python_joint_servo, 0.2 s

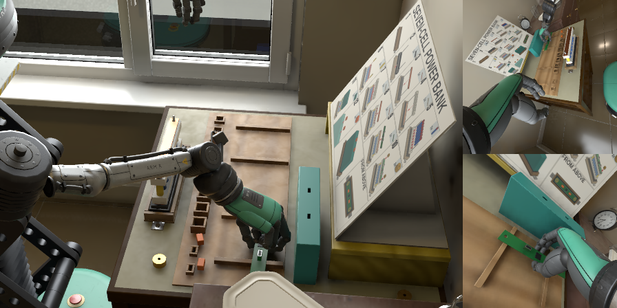R joints 66 33 -91 79 30 -51 71, 592 -139 821, 4 -2 -100, 100 -4 4, 22, tips 15 28 124, 24 65 126, 6 65 125, -10 40 64, -21 39 58. L joints -22 65 33 117 95 -76 -39, 372 360 1023, 0 0 -100, -62 78 0, 28, tips 15 -25 125, 24 -68 126, 6 -68 126, -10 -40 66, -22 -39 60. Torso joints 326. Base. Camera 626 -1024 1714, -8 79 -61, 99 11 0
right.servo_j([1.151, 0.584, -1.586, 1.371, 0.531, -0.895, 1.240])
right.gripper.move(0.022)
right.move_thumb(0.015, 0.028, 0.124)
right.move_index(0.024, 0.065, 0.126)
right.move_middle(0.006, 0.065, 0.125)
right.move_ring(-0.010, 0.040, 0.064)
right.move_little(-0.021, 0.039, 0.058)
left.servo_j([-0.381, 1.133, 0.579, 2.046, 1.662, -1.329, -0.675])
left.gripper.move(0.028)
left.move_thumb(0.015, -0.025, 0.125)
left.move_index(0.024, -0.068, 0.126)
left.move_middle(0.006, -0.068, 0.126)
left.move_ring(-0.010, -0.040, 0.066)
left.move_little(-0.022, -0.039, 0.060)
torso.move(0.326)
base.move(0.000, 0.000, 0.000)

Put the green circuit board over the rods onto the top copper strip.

right.gripper.move(0.007)
right.move_thumb(0.016, 0.036, 0.123)
right.move_index(0.023, 0.061, 0.125)
right.move_middle(0.006, 0.061, 0.124)
right.move_ring(-0.010, 0.040, 0.061)
right.move_little(-0.020, 0.039, 0.056)
left.move_thumb(0.014, -0.026, 0.125)
left.move_little(-0.021, -0.039, 0.059)
